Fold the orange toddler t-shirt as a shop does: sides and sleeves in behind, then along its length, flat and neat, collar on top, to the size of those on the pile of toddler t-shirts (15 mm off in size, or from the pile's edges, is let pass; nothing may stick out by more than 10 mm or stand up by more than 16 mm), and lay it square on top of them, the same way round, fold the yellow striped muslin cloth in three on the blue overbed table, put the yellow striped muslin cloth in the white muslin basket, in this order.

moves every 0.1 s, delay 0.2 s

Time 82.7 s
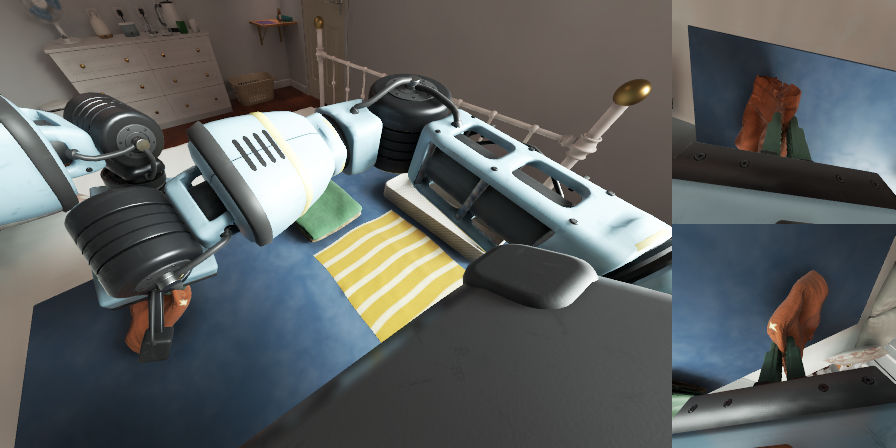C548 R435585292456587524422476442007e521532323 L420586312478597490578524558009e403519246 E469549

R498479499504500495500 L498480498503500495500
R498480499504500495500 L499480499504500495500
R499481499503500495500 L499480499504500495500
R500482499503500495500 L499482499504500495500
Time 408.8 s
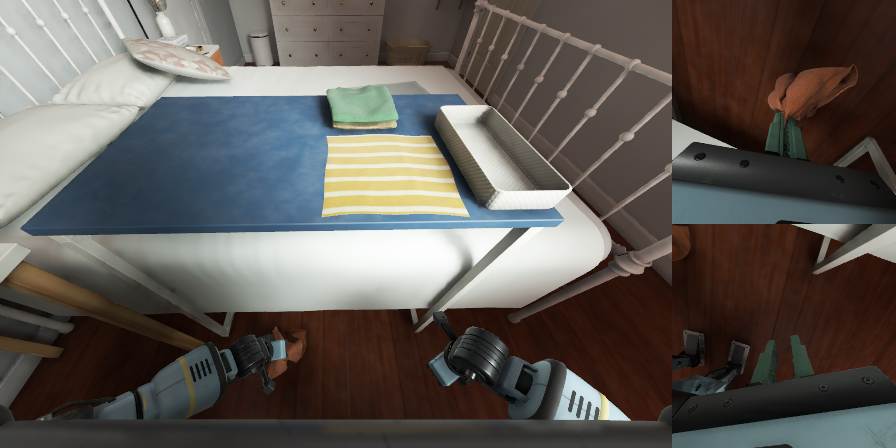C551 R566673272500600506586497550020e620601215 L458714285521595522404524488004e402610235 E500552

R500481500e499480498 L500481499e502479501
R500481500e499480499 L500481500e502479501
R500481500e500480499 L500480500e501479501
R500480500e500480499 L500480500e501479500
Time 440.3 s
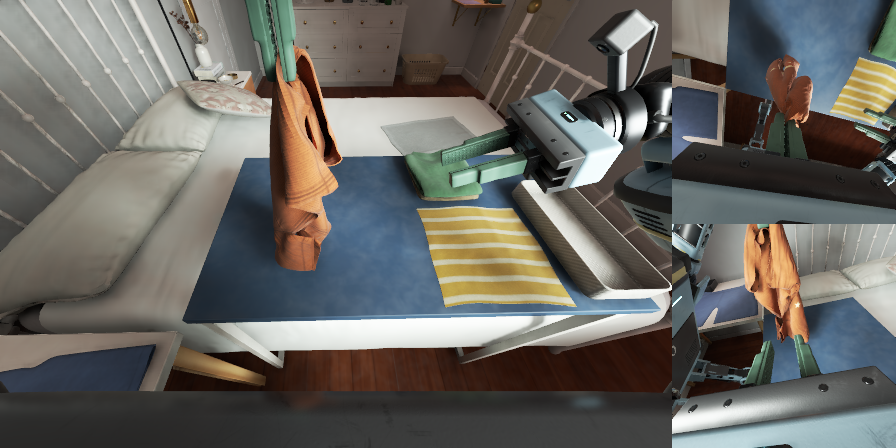C551 R534546310408538501500495600030e625573265 L489521309500600500599500512003e421489280 E500552

R490495505499500503500 L500500500500482501500
R491494506499500503500 L500499500500482501500
R491495506499500503500 L501500499500483500500
R491495505500500503500 L500500500500483500500e499493493
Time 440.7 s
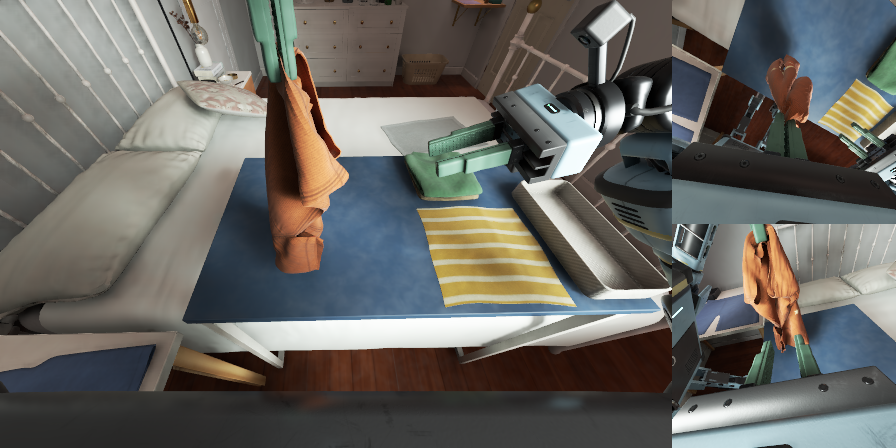C551 R530543312406534501500497600030e621574269 L489521309500600500592500539003e422488278 E500552

R491496505500500503500 L500500500500484500500
R492496505499500502500 L500499500500485500500e500500500
R492496504499500502500 L500500500500485500500e499505504
R492496504499500503500 L499500501500486500500
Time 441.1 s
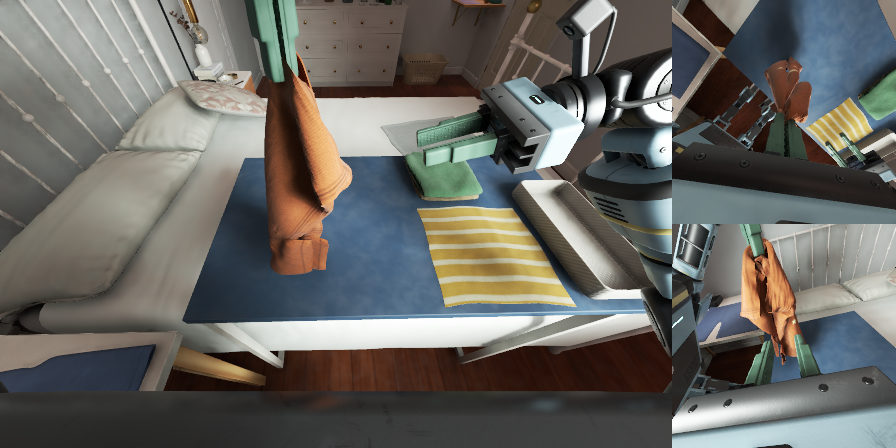C551 R526541314405530500500498600030e618575272 L489521309500600500580500561003e422486277 E500552

R493496504 L500500500500487500500
R494496503500500502500 L501500499500488500500
R495497503500500502500 L500500499500489500500
R495498503499500502500 L500500500500491500500
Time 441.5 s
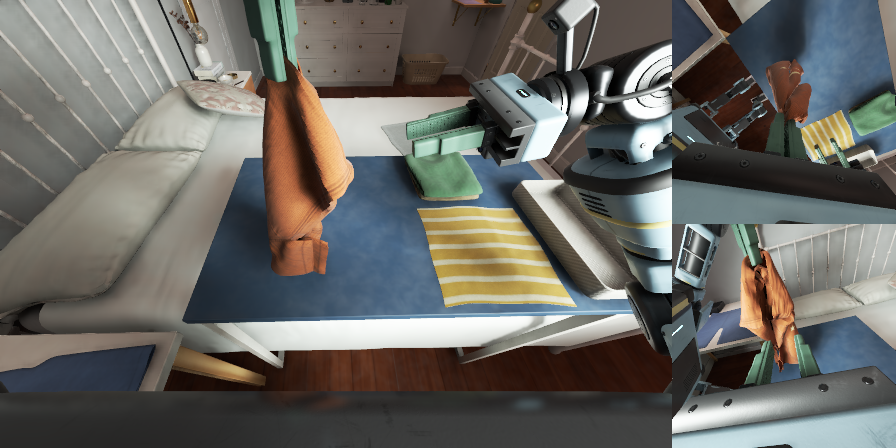C551 R523539316404527500499499600030e615575274 L489521309500600500565500576003e422486277 E500552

R495497503 L500500500500492500500
R496498502 L500500500500493500500
hold
R500500500500500501500 L500499500500499500500
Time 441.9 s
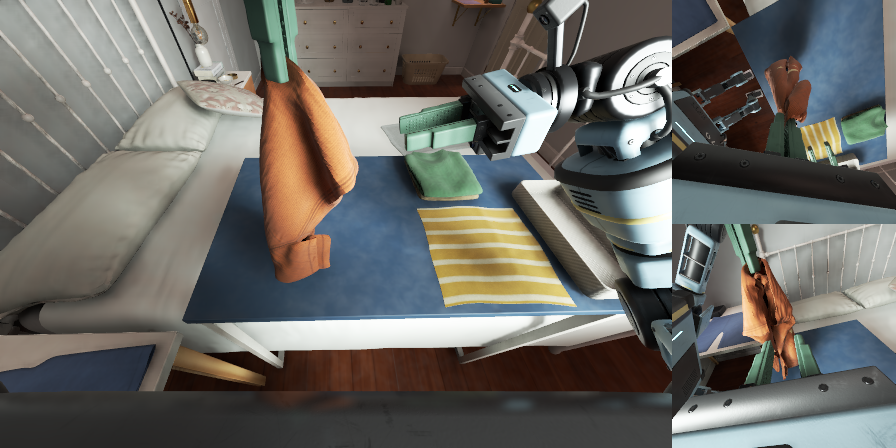C551 R521538317403525499499500600030e614575275 L489521309500600500554500584003e422485276 E500552

hold
R500500500
hold
hold
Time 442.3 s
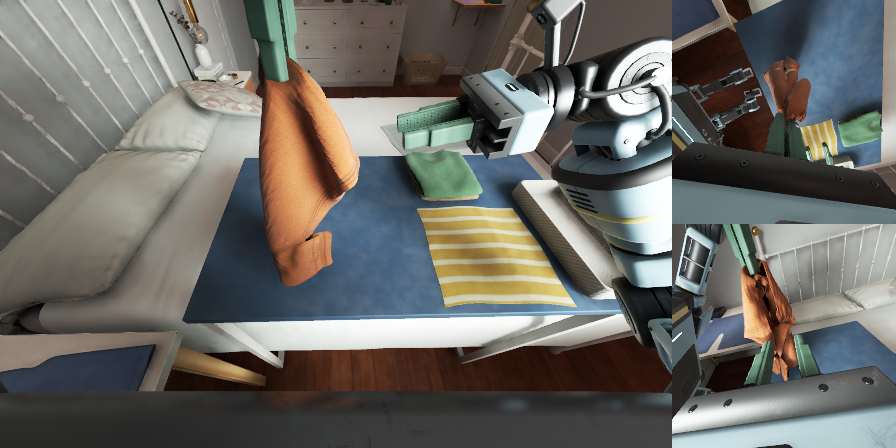C551 R520538317403524499499500600030e613576275 L489521309500600500552500585003e422485276 E500552

hold
L500500499
hold
hold
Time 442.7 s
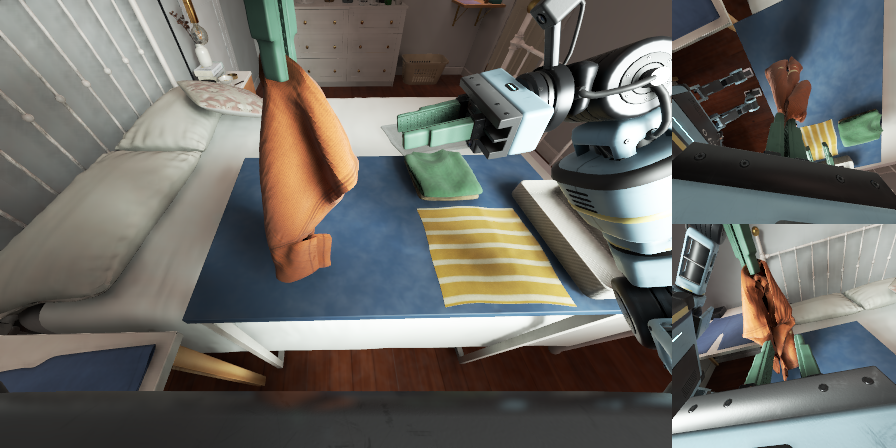C551 R520538317403524499499500600030e613576275 L489521309500600500552500585003e422485276 E500552

hold
hold
hold
hold
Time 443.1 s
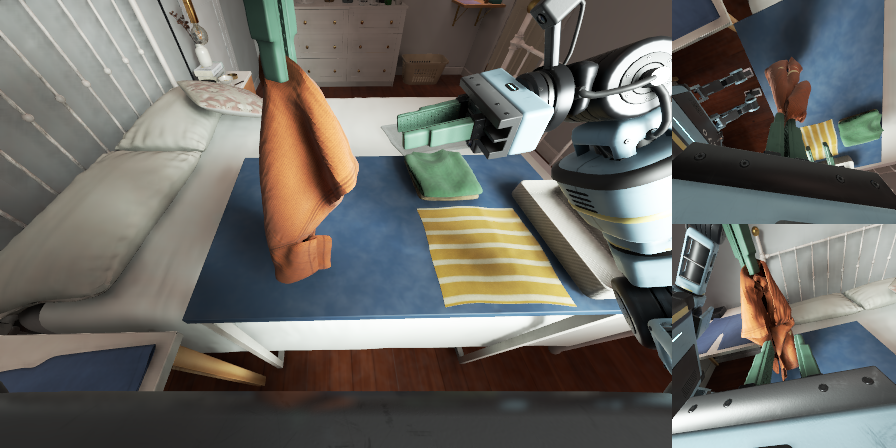C551 R520538317403524499499500600030e613576275 L489521309500600500552500585003e422485276 E500552

hold
hold
hold
hold
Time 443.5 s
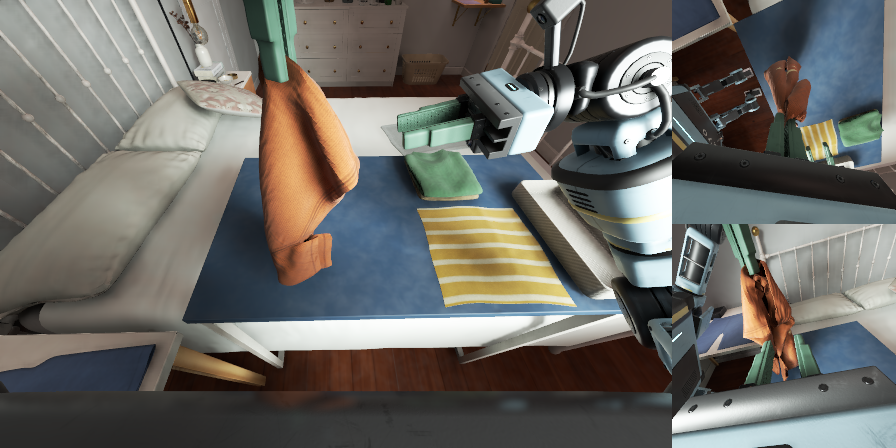C551 R520538317403524499499500600030e613576275 L489521309500600500552500585003e422485276 E500552

hold
hold
hold
hold
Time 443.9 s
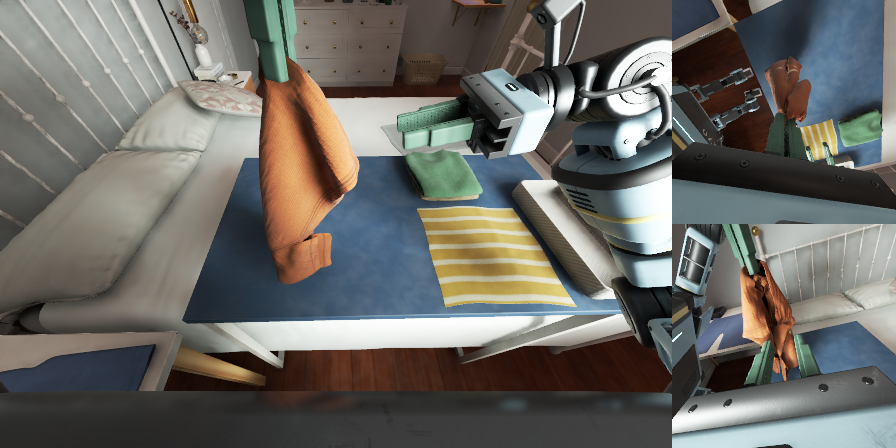C551 R520538317403524499499500600030e613576275 L489521309500600500552500585003e422485276 E500552

hold
hold
hold
hold
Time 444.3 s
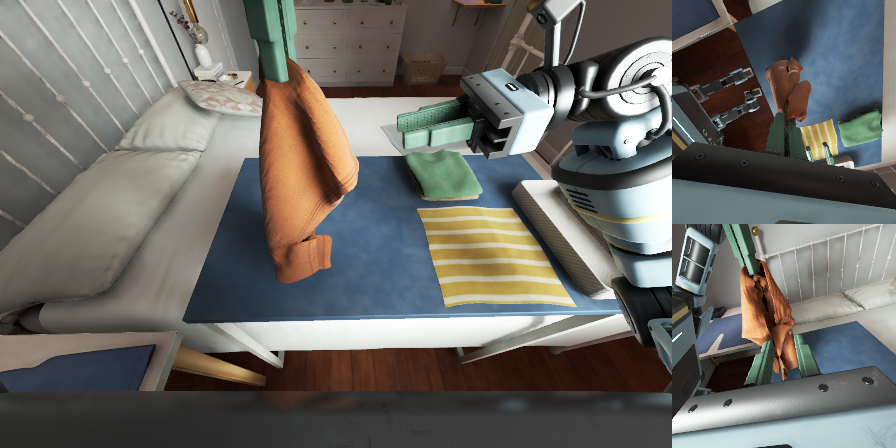C551 R520538317403524499499500600030e613576275 L489521309500600500552500585003e422485276 E500552

R496501502500500500516
R492502504
R489503505
R488503505500500499500
R487503504
R487502502
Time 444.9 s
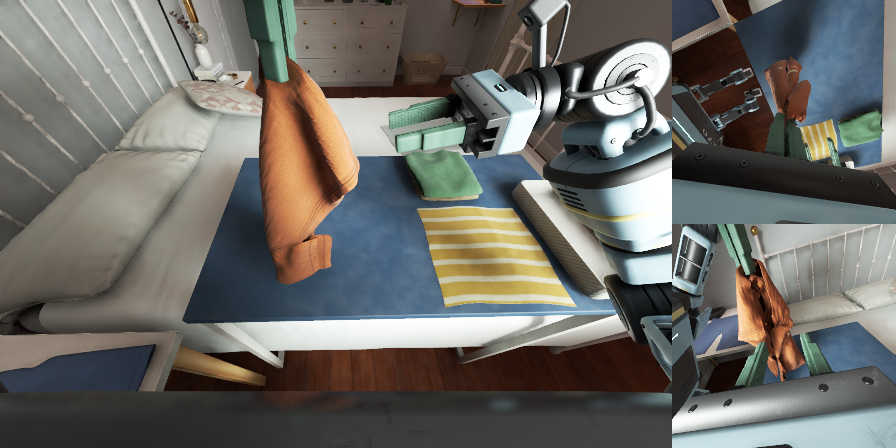C551 R517539319403524499499500600046e610576278 L489521309500600500552500585003e422485276 E500552

R485503501
R483502500
R483502500
R485502500
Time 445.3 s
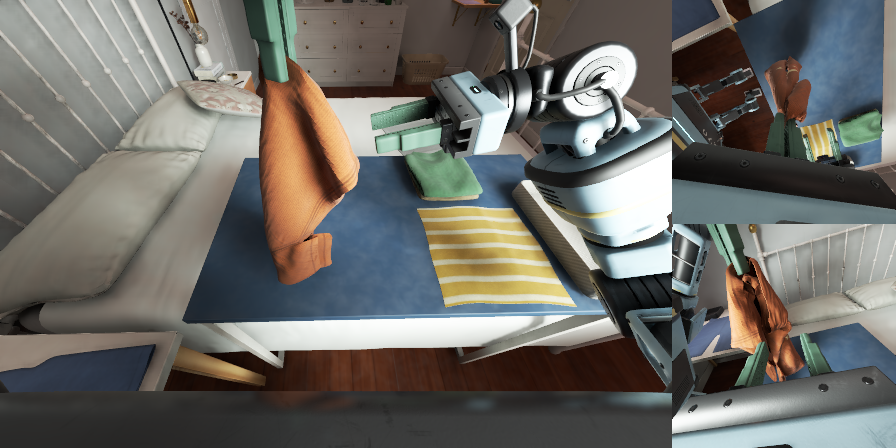C551 R511540320403525499499500600046e607576280 L489521309500600500552500585003e422485276 E500552

R489501499500503500500
R494501497500506500500
R498500494500508500500
R498500491500509500500
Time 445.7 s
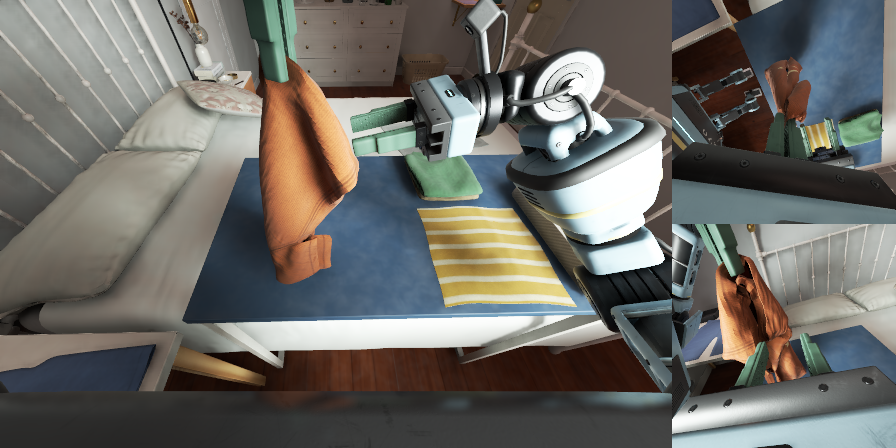C551 R505541319403525502502500600046e605576281 L489521309500600500552500585003e422485276 E500552

R498500491500509500500
R499500492500508500500
R499500493500507500500
R499500494500507500500
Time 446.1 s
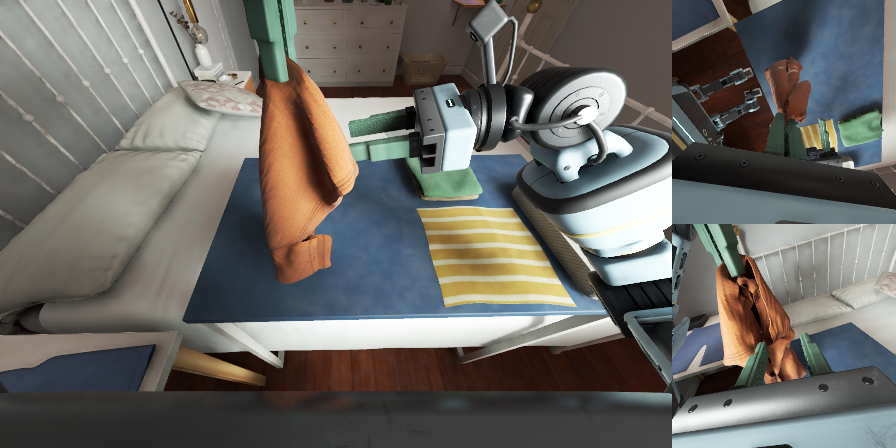C551 R504541316404525515515500599046e609576278 L489521309500600500552500585003e422485276 E500552

R499500494500507500500
R500500495500506500500
R500500497
hold
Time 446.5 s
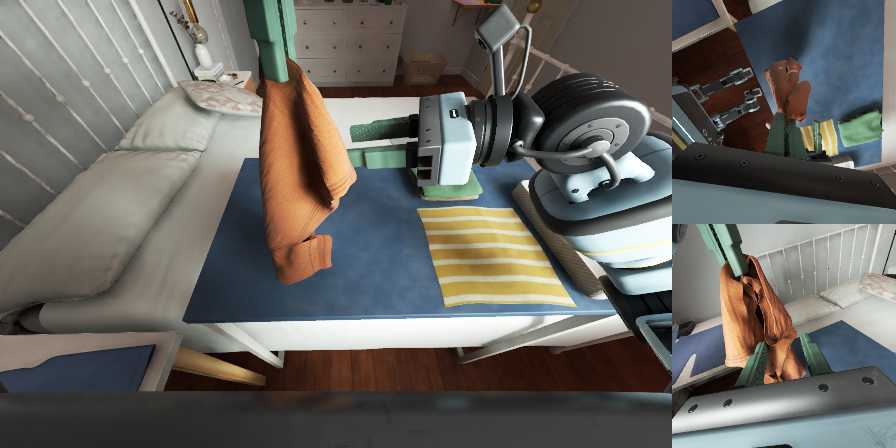C551 R504541313406525525525500597046e611575277 L489521309500600500552500585003e422485276 E500552

hold
R498501499
R497503499
R495504499
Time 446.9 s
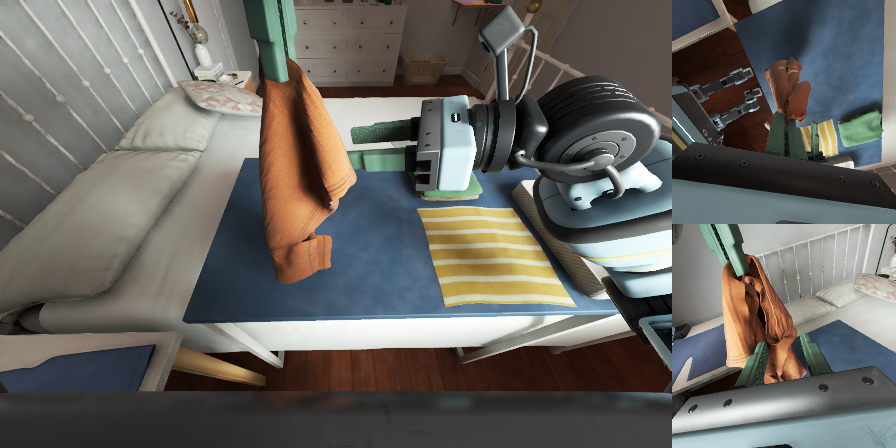C551 R503541313407525526527500596046e611575277 L489521309500600500552500585003e422485276 E500552

R495505499
R494505499
R495505500
R495504500
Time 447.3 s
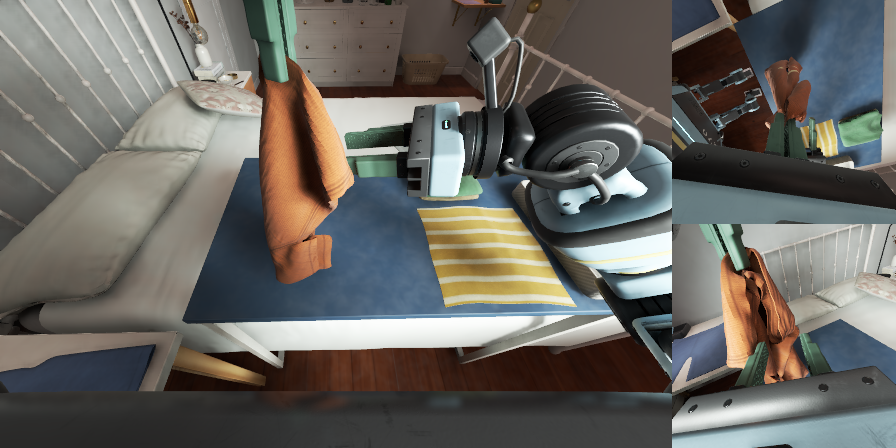C551 R501543312407525526526500596046e610577277 L489521309500600500552500585003e422485276 E500552

R496504500
hold
hold
hold
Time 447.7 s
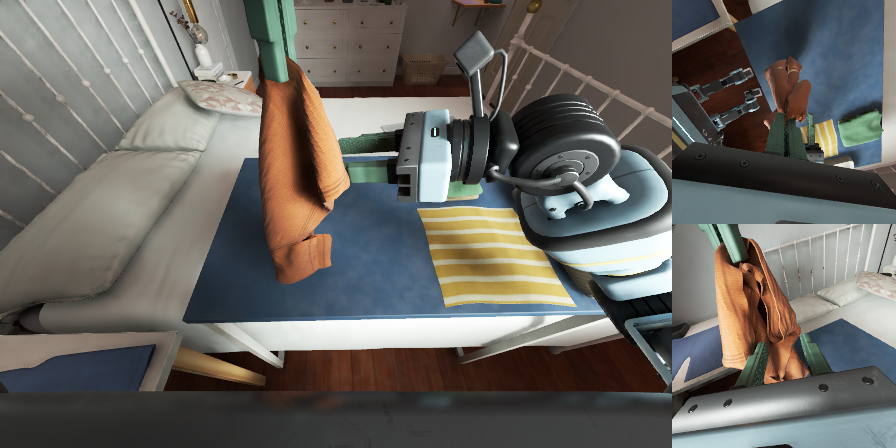C551 R500545312407525526526500596046e609578278 L489521309500600500552500585003e422485276 E500552

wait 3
R498500500
R496500500
R494501501
R493502502
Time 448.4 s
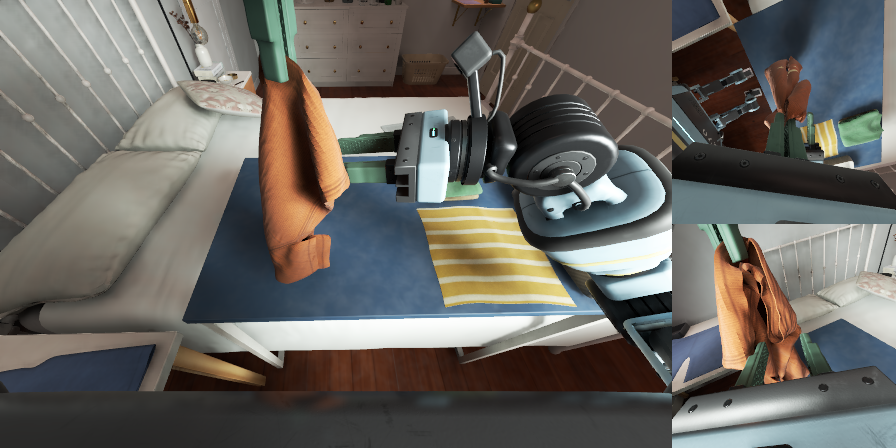C551 R499545312407525526526500596046e608578278 L489521309500600500552500585003e422485276 E500552

R492502502
R491502502
R491502501
R492501501
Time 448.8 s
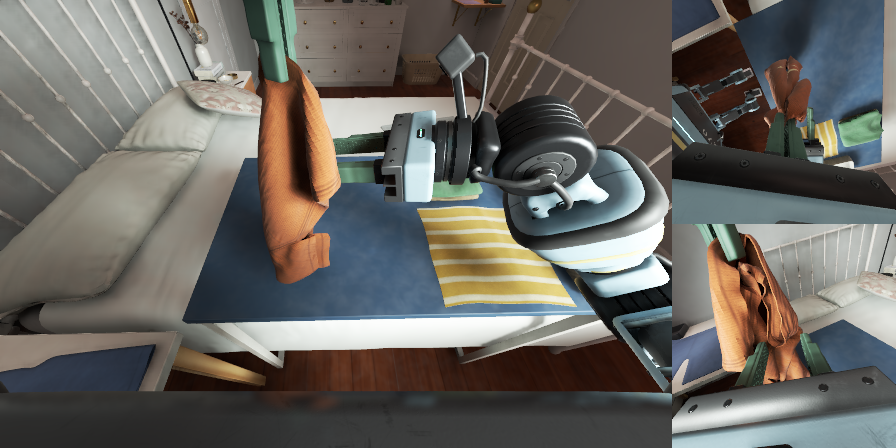C551 R495545313407525526526500596046e605578280 L489521309500600500552500585003e422485276 E500552

R494501502
R496501501
R498501500
R499500500
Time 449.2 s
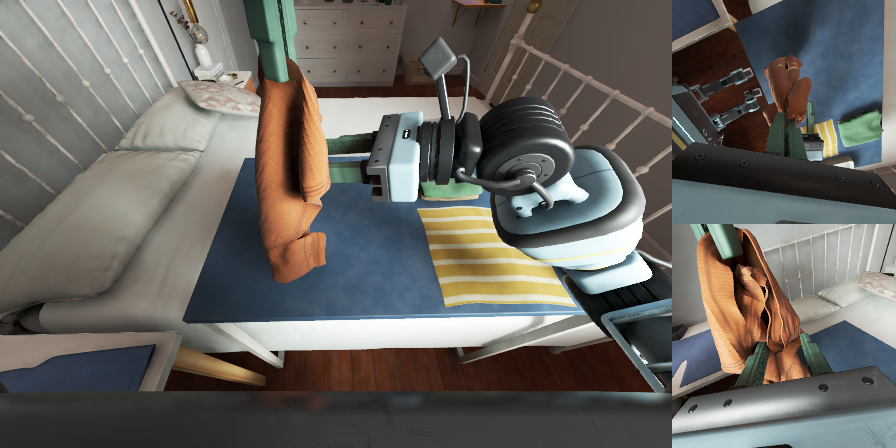C551 R493546313407525526526500596046e603579281 L489521309500600500552500585003e422485276 E500552

hold
hold
hold
hold
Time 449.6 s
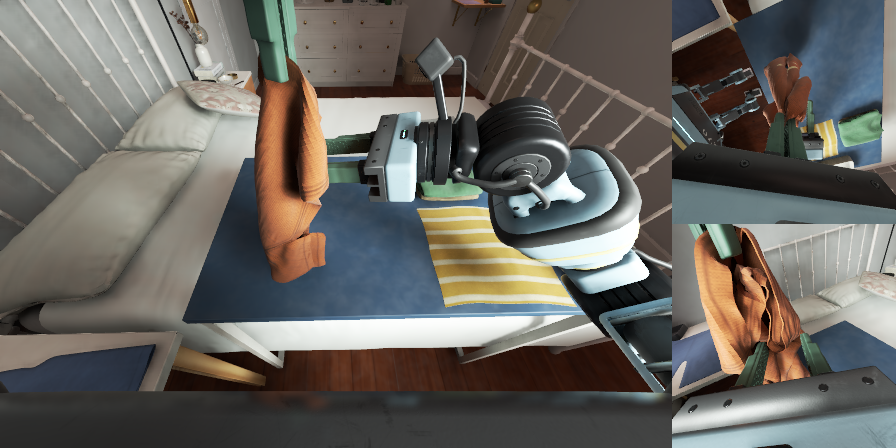C551 R492546313407525526526500596046e602579281 L489521309500600500552500585003e422485276 E500552

hold
hold
hold
hold
hold
